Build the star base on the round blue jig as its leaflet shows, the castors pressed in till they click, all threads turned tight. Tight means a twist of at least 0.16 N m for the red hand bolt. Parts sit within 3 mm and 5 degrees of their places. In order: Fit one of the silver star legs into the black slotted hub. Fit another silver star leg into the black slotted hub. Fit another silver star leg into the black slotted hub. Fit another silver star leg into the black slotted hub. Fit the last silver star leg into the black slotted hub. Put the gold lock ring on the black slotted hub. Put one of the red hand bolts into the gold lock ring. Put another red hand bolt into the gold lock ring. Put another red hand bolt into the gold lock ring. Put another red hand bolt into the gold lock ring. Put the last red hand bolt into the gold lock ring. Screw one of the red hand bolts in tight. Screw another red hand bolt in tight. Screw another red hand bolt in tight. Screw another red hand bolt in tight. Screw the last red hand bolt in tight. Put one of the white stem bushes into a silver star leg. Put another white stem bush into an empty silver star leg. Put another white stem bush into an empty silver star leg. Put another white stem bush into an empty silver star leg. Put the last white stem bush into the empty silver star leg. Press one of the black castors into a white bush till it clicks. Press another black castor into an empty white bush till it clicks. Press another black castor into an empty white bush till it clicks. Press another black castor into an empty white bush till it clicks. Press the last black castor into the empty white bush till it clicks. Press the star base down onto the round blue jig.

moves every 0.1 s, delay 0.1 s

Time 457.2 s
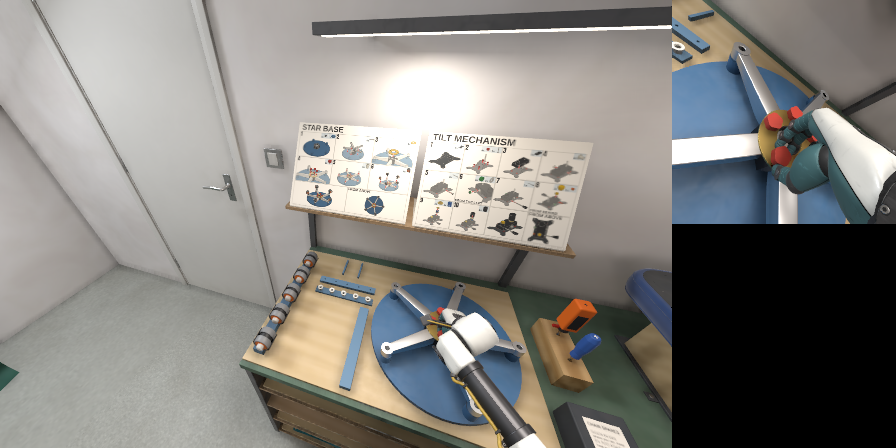C536 R583678347499600501539500592017t512530624i523563625m503561624r490540560l479540555e586628243 E487535

R500499501499545499500r500501497l500501498
R500498500500532499500i497480492l500501498
R500498500t513539481r500501498
hold
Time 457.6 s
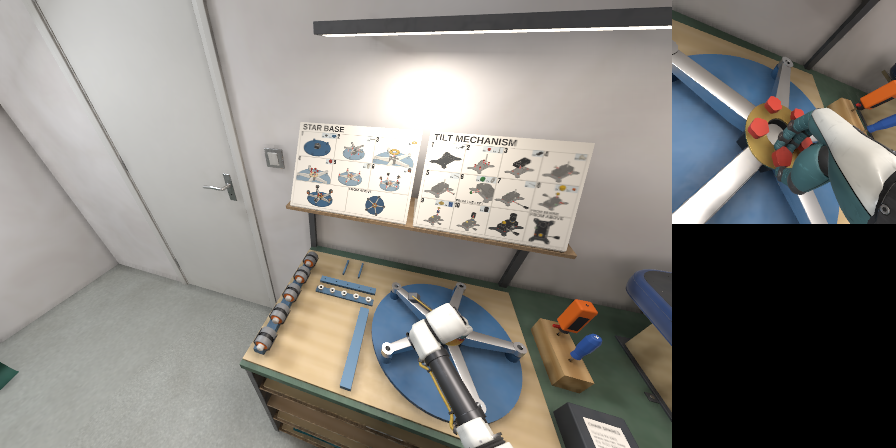C536 R584678347500600501579500561017t507530623i524561624m505562625r490541557l478541552e570635250 E487535

R500498499500501500500t516540481i496483493m500480490r500501499l500501499
hold
hold
Rt511526491i498489496m502488495
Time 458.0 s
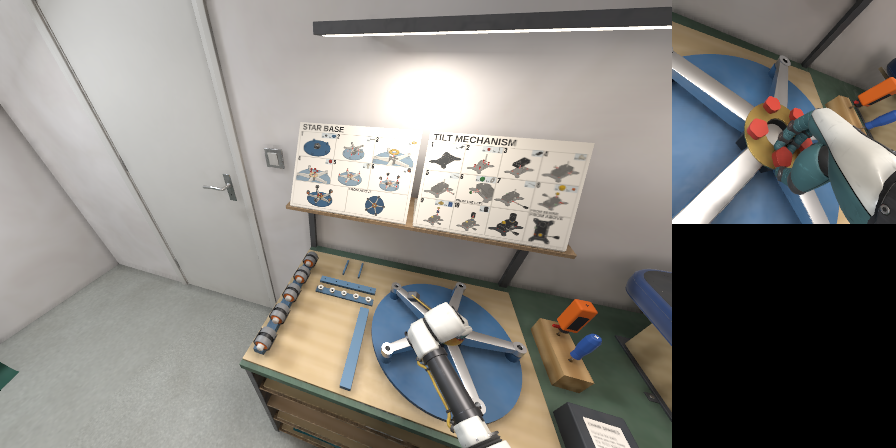C536 R583678347500600501580500560016t508530623i524561625m503562625r490542556l478542551e568636251 E487535

Rt502505499i500498499m501498499
Rt500498500i500502500m500502500
Rt500497500i500504500m499504500
Rt501494500i500506500m500506500r500499502l500499501
Rt505496500i500506500m501505500r500497503l501498503
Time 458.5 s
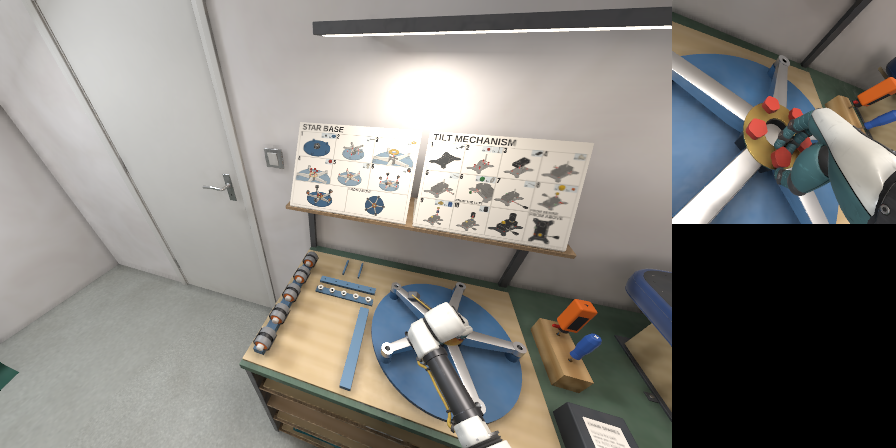C536 R583678347500600501580500560022t507527624i524564625m504564625r490542556l478542551e568636251 E487535

Rt506498500i499503500m502502500r500499506l501498505
Rt505501500r500500504
Rr500499503
Rt502501501i500500501r500500502l500500502
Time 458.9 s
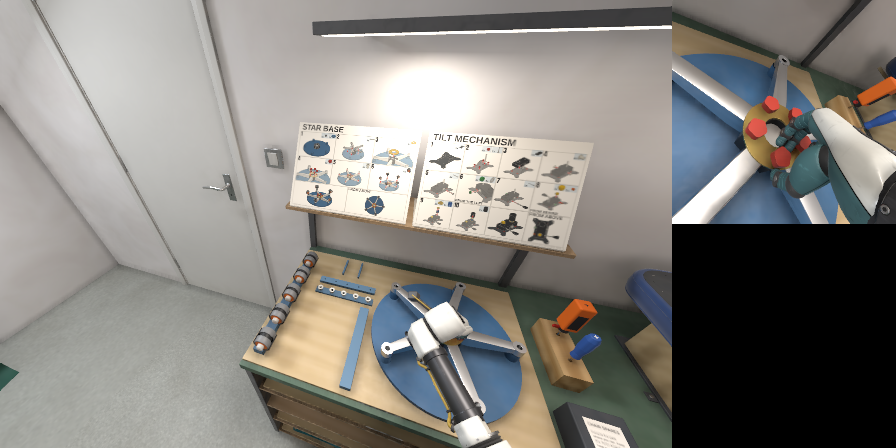C536 R583678347500600501580500560030t513523624i524569625m506569625r490540561l479539556e568636251 E487535

Rr500500502
Rr500500502l500500502
Rr500500502
Rl500500502
R499499499500494500500r500500502
R499499499500487500500
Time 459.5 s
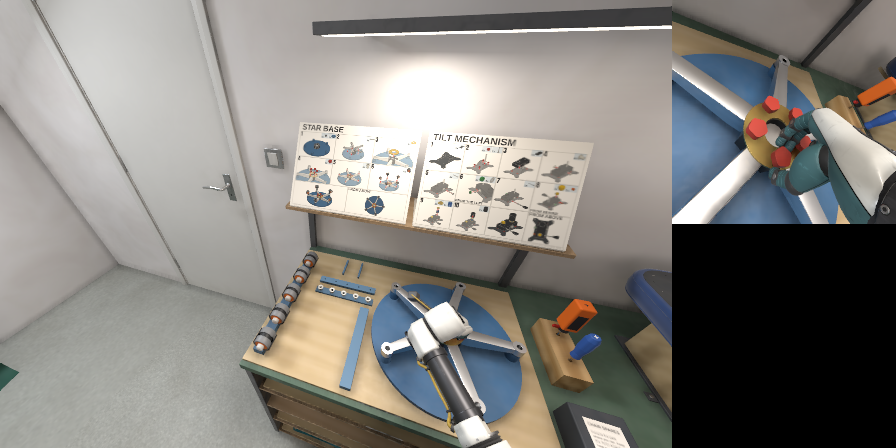C536 R583678347500600501580500561029t515524625i524569626m506569625r490540565l478539559e568636251 E487535

R500499499500476500500
R500498500500467500500
R500498499500473500500
R499498499500487500500
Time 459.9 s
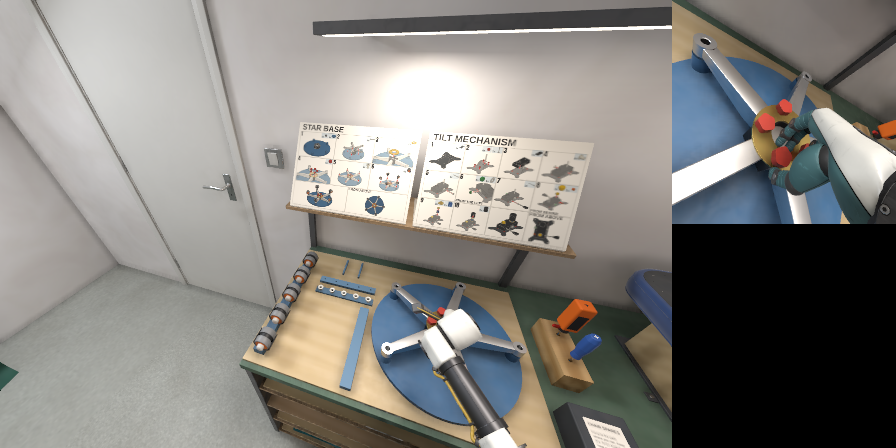C536 R584678347500600500553500585029t515524625i524569626m506568625r490540566l478539560e577633246 E487535

R498498500
Rt500505500i500495500m500497501
Rt500506500i500494500m500496501
Rt500506500i500493500m500495500
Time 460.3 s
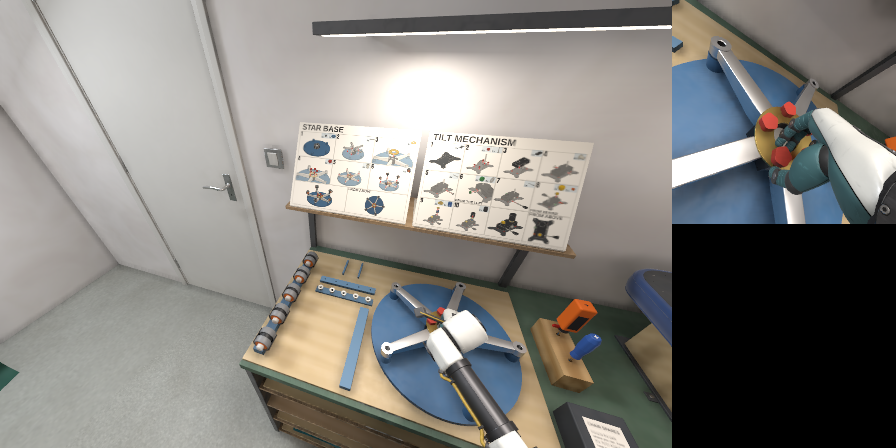C536 R583678347500600500548500588025t515527625i524566626m506567626r490540566l478539560e580631245 E487535

Rt500501499i500498499m500494499
Rt501513496i499492497m500494497r500501499l501500499
Rt503529489i498485494m500488494r500500497l501500497
R499499500500501500500t505541481i497479492m499482491
R499498500500514500500t505541480i496479492m499482491r500500497l501500497
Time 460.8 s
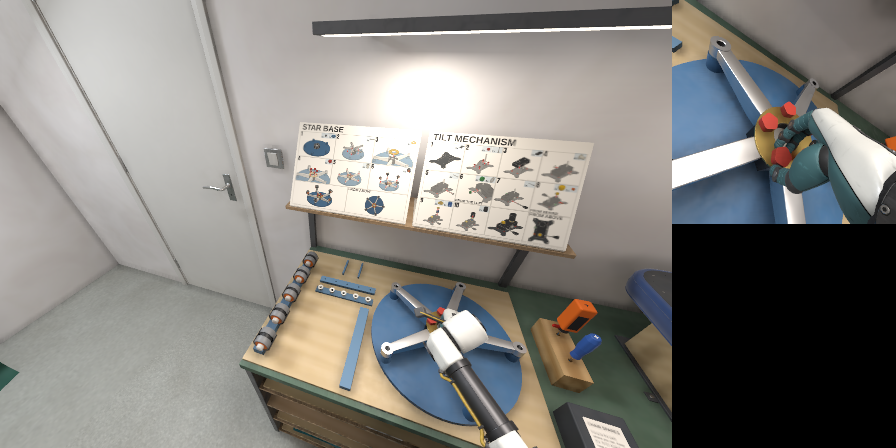C536 R583678347499600500548500588020t515528624i524563625m506564625r490540565l479539558e580631245 E487535

R500498500500531500500i496479492r500500497
R500498500500543499500r500500497l500500498
R500498500500546499500r500500497l500500498
R501498499499546499500t511539481m500482491r499500497l500500498
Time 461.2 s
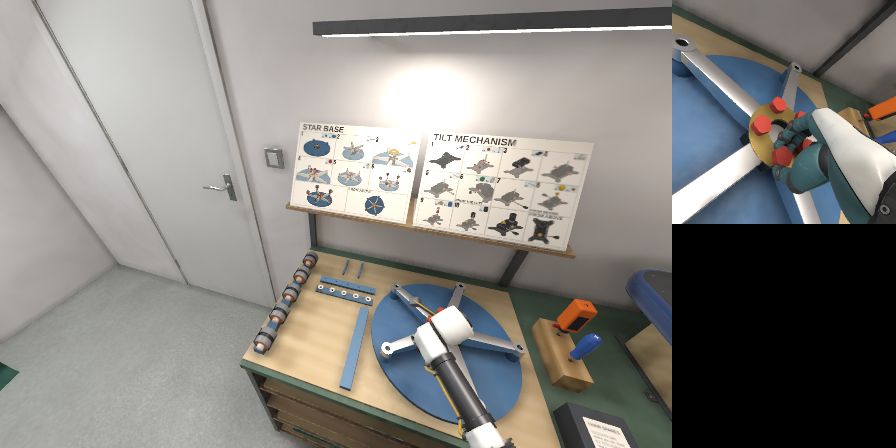C536 R583678347499600501576500565017t510530624i525561625m505563625r491540561l479539555e570635250 E487535

R501498498499545500500
R501498497499532500500t518539481i496484493m500480490r500501498l500501498
R501498496499516500500t521539481m500480491r500501498
Rt523538481
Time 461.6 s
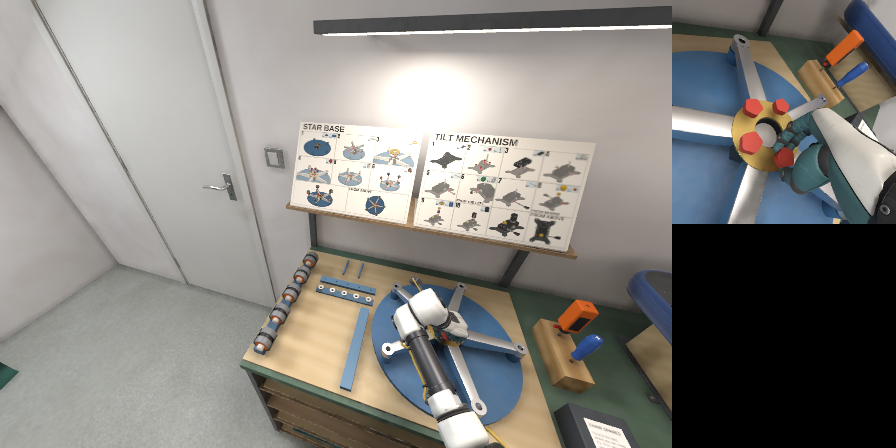C536 R583678347500600501599500515014t502532622i525557624m506565625r490540558l479540553e559636262 E487535

hold
Rt523538480m497477488r500501499l500501499
Rt515525491i496490496m498486494
Rt502504499i499498499m502497499r500500501l500500501
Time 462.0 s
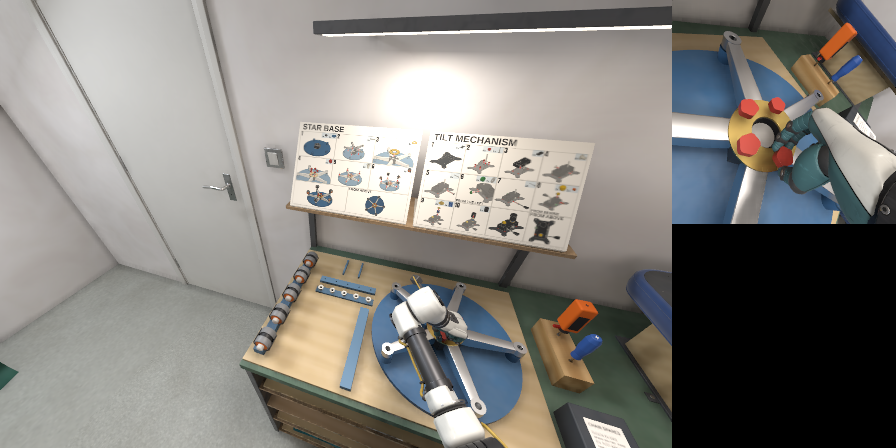C536 R583678347500600501599500511014t504532622i526558624m505565625r490541557l479541552e558636263 E487535

Rt499498500i500501500m507504501r500499501l500499501
Rt499496500i499502500m504505501
Rt501493500i500506500m502508500r500500501l500499501
Rt506493501i499506500m500510500r500500502l500500503
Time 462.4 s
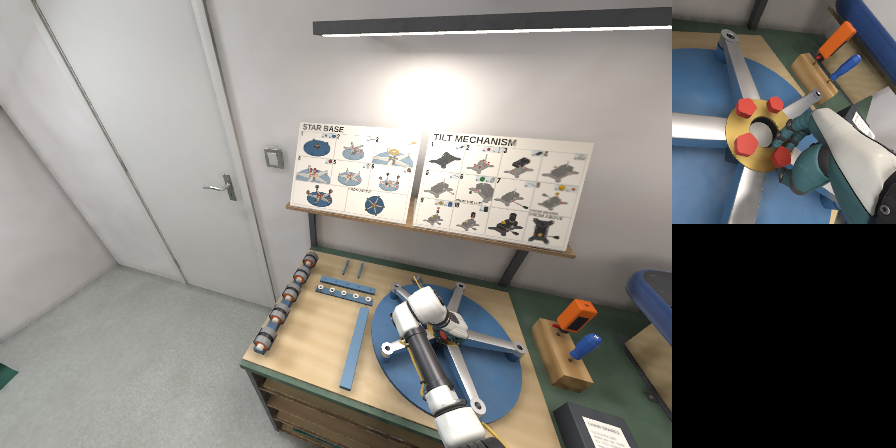C536 R584678347500600500599500510019t504529623i527562625m507564625r490540558l478540552e558636263 E487535

Rt508496501i498506500m500511500r500501505l501499503
Rt507500501i497503500m499511501r500500504
Rt504501501m499511501r500499503l500500502
Rt503501500m499511501r500499503l500500502
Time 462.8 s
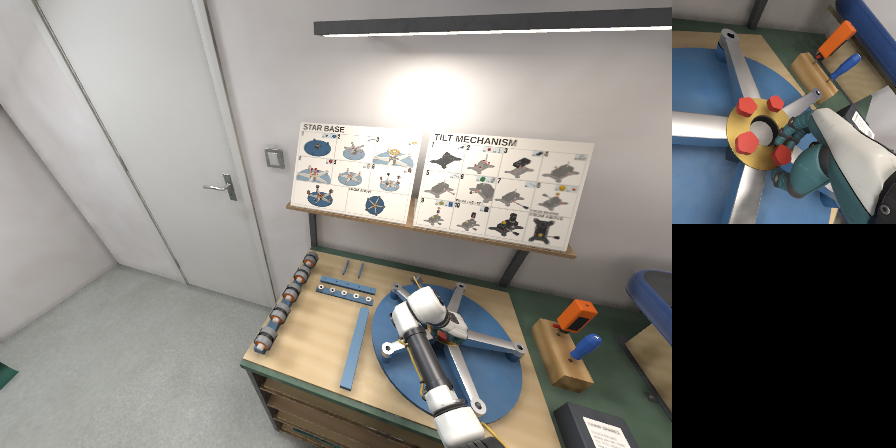C536 R583678347500600500599500510030t512524624i525569625m507567624r490541562l479539555e558636264 E487535

Rt502500500m500512501
Rt501500500m500512502l500500502
Rm500513502r500501501
R502498499t500501500i500498500m500510502r500501501l501500502
R502492499t501507499i499497500m500502501l501500501
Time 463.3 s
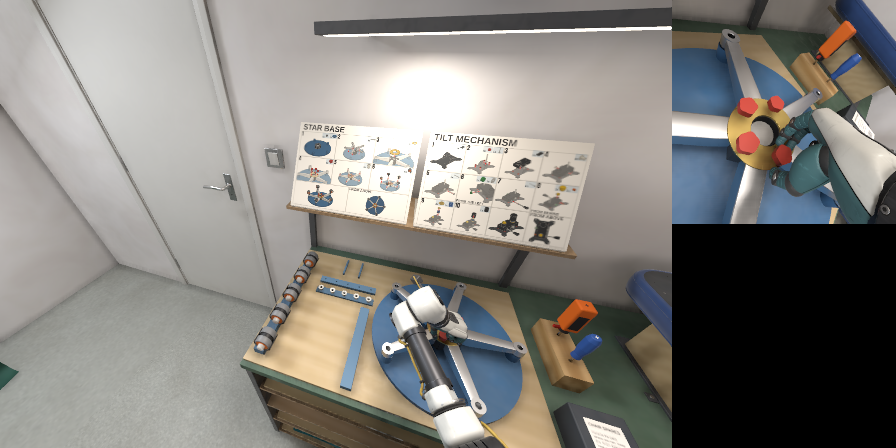C536 R583678347500600500599500510029t515524624i524569625m506569624r491540565l478539558e558636264 E487535

R502484500t502519495i499491498m500494499r499500498l500500498
R500474503500498500500t503531489i498485496m500487496r500500497l500500497
R496467507500496500500t502527490i498488496r500500497
R488479518500491500500t499485504i501508502m500505503r500500502l500500502
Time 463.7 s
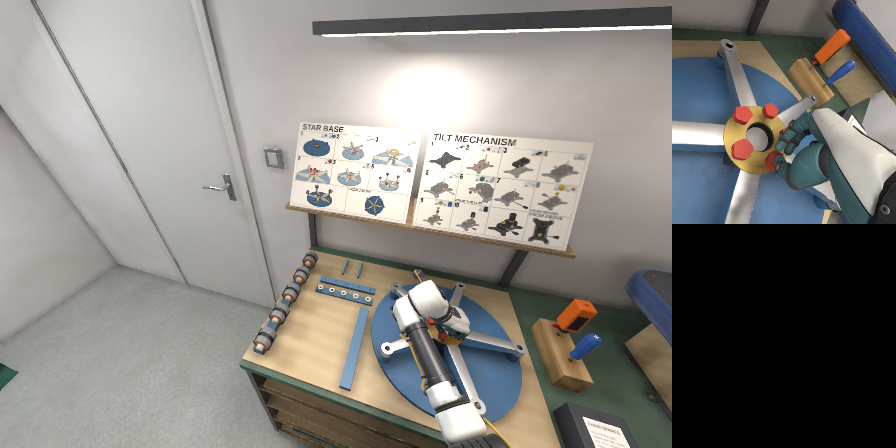C536 R583671348500600500599500512000t517547618i522557623m506560622r490540563l479539557e559635264 E487535

R480498532500486500500r500500502l500500502
R474509538500483499500r500500502
R472507538500482499500r500500501l500500501
R471507534500481500500
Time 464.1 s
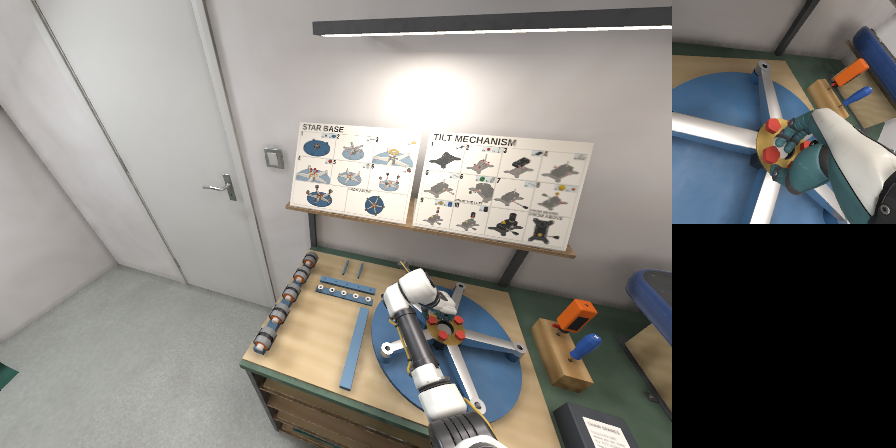C536 R575670360500600500595500531025t515527624i524567625m506568626r490540565l478539558e553634272 E487535

R471510531501481500500
R470513526501482500500
R469513524501482500500
R467513521501482500500
